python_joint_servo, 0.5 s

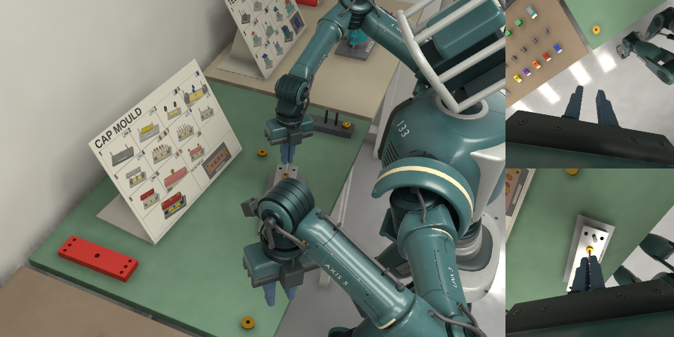R joints 111 17 -110 106 -74 72 -52, 390 -21 131, 0 0 -100, -71 -70 0, 4. L joints 72 112 -40 117 113 -116 -33, 220 479 301, 0 0 -100, -72 -70 0, 24. Torso joints 399. Base. Camera 61 967 1046, 29 -68 -68, -92 -40 1
right.servo_j([1.934, 0.304, -1.918, 1.851, -1.288, 1.261, -0.904])
right.gripper.move(0.004)
left.servo_j([1.256, 1.954, -0.695, 2.034, 1.971, -2.021, -0.574])
left.gripper.move(0.024)
torso.move(0.399)
base.move(0.000, 0.000, 0.000)

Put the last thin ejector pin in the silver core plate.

right.servo_j([1.930, 0.296, -1.943, 1.852, -1.297, 1.234, -0.900])
right.gripper.move(0.000)
